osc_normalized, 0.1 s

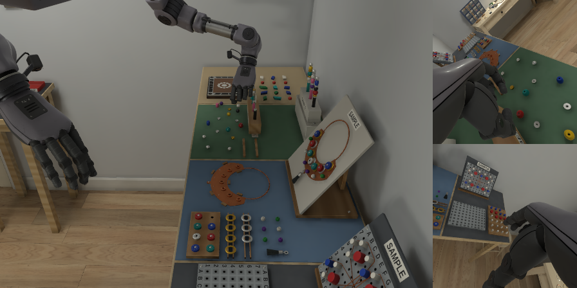R 430 -399 373, 0 0 -100, 100 0 0, 96, tips 15 -12 123, 26 105 124, 5 106 125, -16 106 122, -40 102 103. L 361 429 100, 0 -4 -100, -22 98 -3, 15, tips 15 -26 108, 23 -67 109, 5 -44 74, -11 -40 66, -27 -37 59. Base. Camera 942 -742 777, -42 72 -55, 87 49 -1

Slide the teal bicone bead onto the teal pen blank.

[0.000, 0.000, 0.000, 0.000, 0.000, 0.000, -1.00, 0.000, 0.000, 0.000, 0.000, 0.000, 0.000, 0.000, 0.000, 0.000, 0.000, 0.000, 0.000, 0.000, 0.000, 0.000, -0.014, -0.089, -0.083, 0.000, 0.002, -0.010, 0.69, 0.000, 0.000, 0.000, 0.000, 0.000, 0.000, 0.000, 0.000, 0.000, 0.000, 0.000, 0.000, 0.000, 0.000, 0.000, 0.000, 0.000, 0.000]
